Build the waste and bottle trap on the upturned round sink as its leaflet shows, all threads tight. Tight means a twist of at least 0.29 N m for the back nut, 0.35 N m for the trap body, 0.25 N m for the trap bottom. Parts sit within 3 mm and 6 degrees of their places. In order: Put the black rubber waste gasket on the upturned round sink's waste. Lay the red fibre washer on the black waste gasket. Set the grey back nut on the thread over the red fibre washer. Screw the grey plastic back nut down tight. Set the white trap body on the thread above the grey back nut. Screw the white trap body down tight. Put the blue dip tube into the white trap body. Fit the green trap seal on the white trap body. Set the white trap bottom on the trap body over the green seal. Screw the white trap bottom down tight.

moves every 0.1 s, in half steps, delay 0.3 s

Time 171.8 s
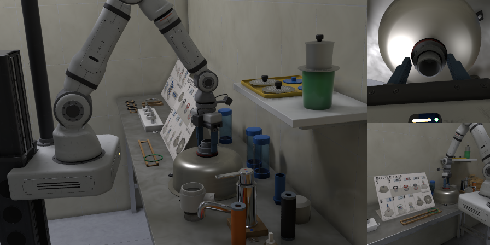C516 R512630618499600501565501424067e458497607

R498500500502386500500
R500498500502386500500
R500498500502386498500
R500500500502412498500
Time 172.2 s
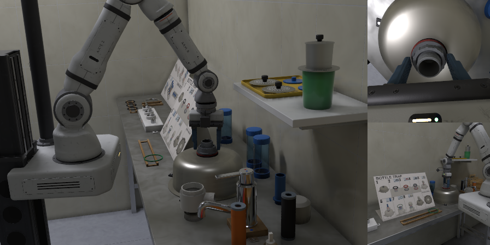C516 R512630618499600500600501495067e458497607

R500500500500454500500
hold
hold
hold
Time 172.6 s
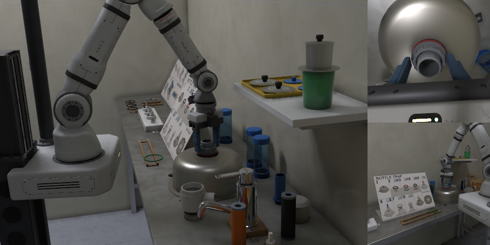C516 R512630618500600501580500560067e458497607

R500500500500500500478
R500500500
hold
hold
hold
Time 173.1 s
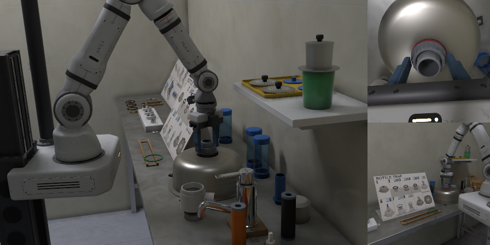C516 R512630618499600500578500562067e458497607

hold
R500498500500526500500
R500500500500570500500
R500500500498602500500
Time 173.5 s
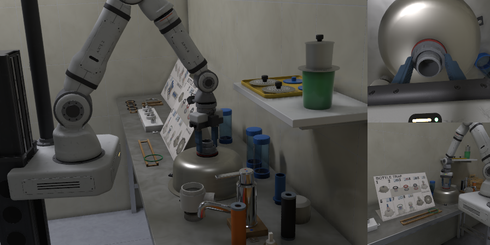C516 R512630618499600500578500562057e458497607

R500500500498612500500
R498500500498614500500
R498500500498614500500
R498500500498614500500
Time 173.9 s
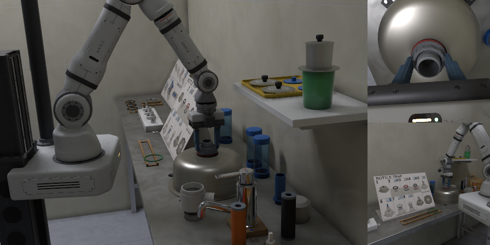C516 R512630618500600500599500515057e458497607

R498500500498614500500
R498500500498616500500
R498500500498616500500
R498500500498614502500
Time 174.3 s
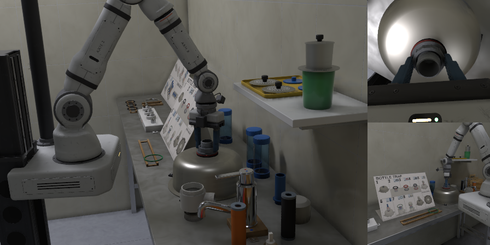C516 R512631618500600501578501438057e458497607

R498500500498614502500
R498500502496614501500
R498500502496614501500
R498500502496614501500
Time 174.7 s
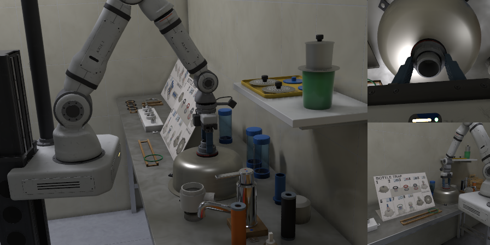C516 R512631618500600501507501400057e458497607

R498498502498616502500
R498498502498616502500
R498498502498614502500
R498498502498614502500
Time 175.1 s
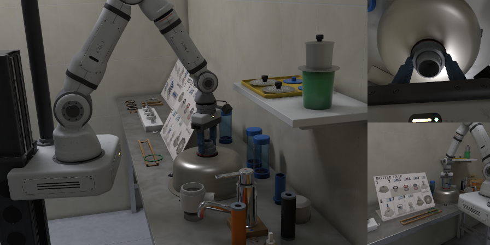C516 R512631618500600501431501427057e458497607

R498498502498614502500
R498498502500604502500
R498498502500586502500
R500498502500566502500
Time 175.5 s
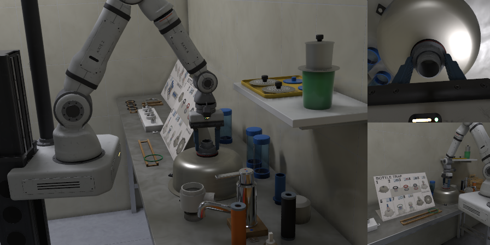C516 R512631618501600500400501502057e458497607

R500498502500550502500
R500498502500536502500
R500498502500526502500
R500498502502520500500
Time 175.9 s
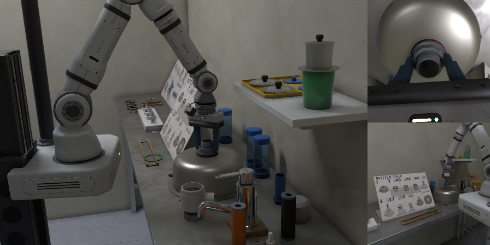C516 R512631618500600500417500556057e458497607

R500498502502518500500
R500498502500514500500
hold
hold
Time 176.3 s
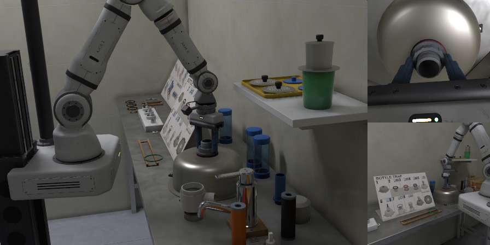C516 R512631618500600500429500570057e458497607

hold
R498498502500502500527
R498496502
hold
R500494500
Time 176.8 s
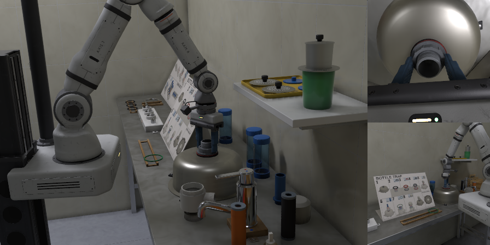C516 R512631618500600500431500573057e458497607

R500486498
R500472500
R500458500
R500450498
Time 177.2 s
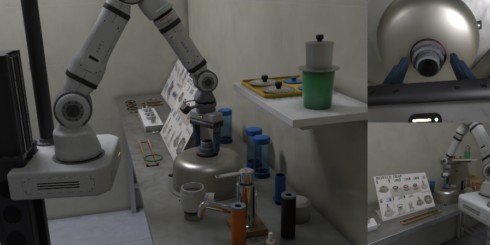C516 R512630618500600500432500573084e458497607

R503450490500504500500
R504454482500508500500
R504458468500510500500
R506462456500512500500
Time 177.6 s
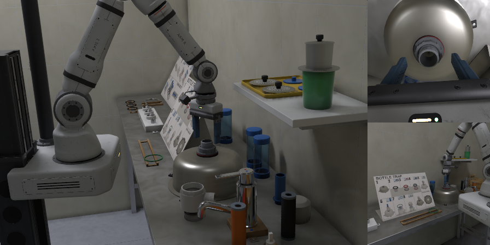C516 R512621618500600500432500573084e452494606

R506470458500510502500
R506480471500506502500
R504492486
R501498496
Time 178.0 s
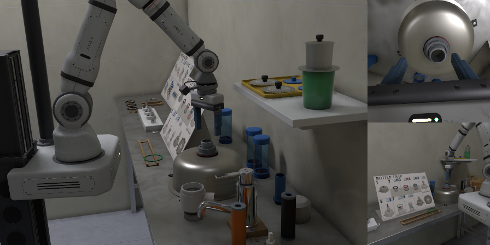C516 R513613611500600500438500578084e446491603

hold
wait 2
B493500500
B482500500
B471500500
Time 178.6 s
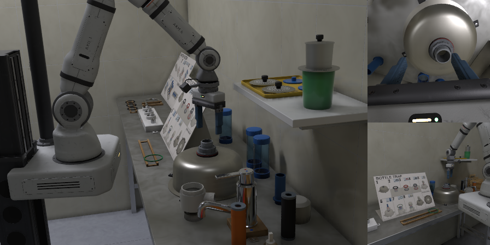C516 R513611608499600500439500579084e445490601

B461500500
B453500500
B450500500
B451500500
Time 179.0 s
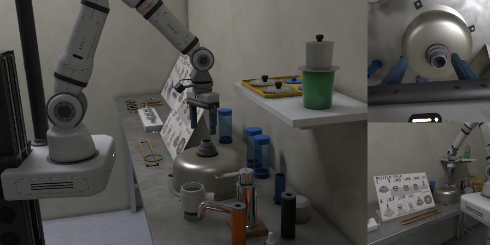C516 R507611608499600500439499579084e438490601

B454500500
B462500500
B472500500
B485500500
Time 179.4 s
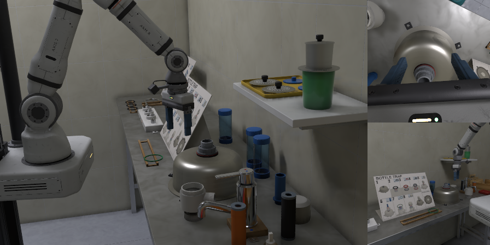C516 R487611607499600500439500579084e419490600

hold
hold
hold
hold
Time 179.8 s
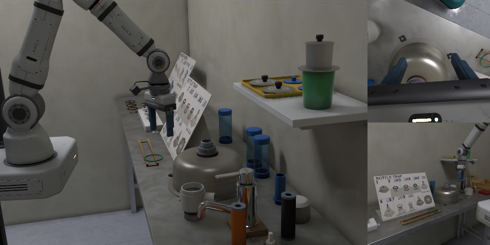C516 R475611607500600500439500579084e407490600

hold
hold
hold
R504502488500486500500
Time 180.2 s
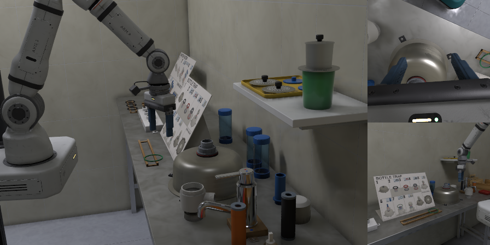C516 R475611607499600500439500579084e406490600

R512504475500470500500
R517506462500448500500
R521506454500430500500
R523506451500418500500
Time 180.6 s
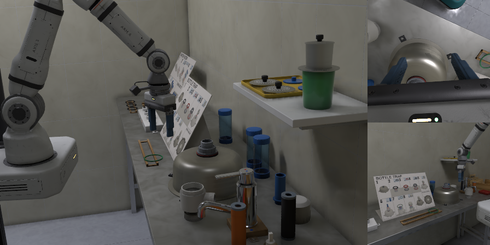C516 R475611606499600500434500575084e408491599

R523504451500414500500
R521506452500410500500
R520506456502410500500
R520504458502410500500
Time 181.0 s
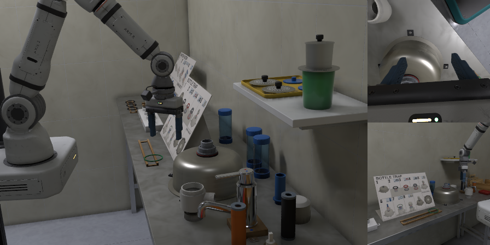C516 R480613596500600500406500533084e411492596

R520504458500410500500
R520504458500408498500
R520506460500408500500
R520508460500410500500
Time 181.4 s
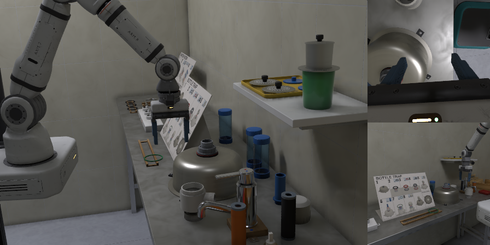C516 R484614588500600500403500477084e414494593

R519510462500410500500
R519510462502410500500
R520512460500410500500
R520514460500410500500
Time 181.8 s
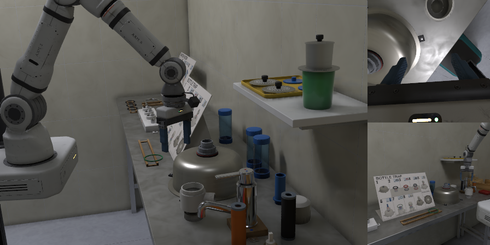C516 R488615579500600500443500418084e419497589

R518518460500410500500
R518524460500410500500
R520528458500410500500
R520532460500414500500
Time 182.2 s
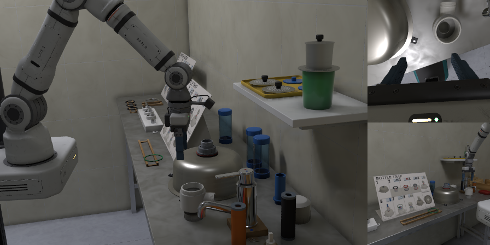C516 R492617571500600500497500400084e422499586

R517534464500424500500
R512530471500442500500
R507522481500460500500
R503512490500480498500
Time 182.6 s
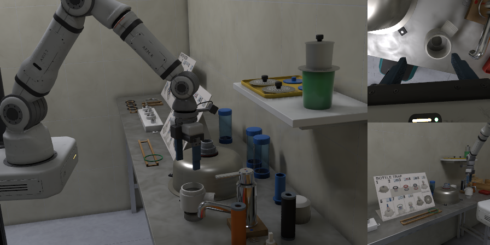C516 R496623563500600500557500418084e428504581

hold
hold
hold
R502512500
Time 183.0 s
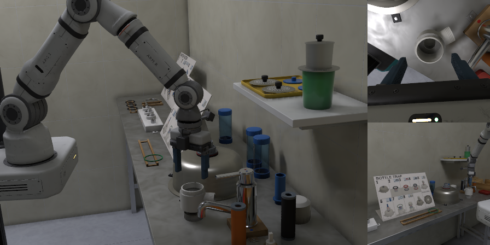C516 R498628558500600500580500440084e432507578

R502528500500500502500
R502542500
R502544500
R500540500
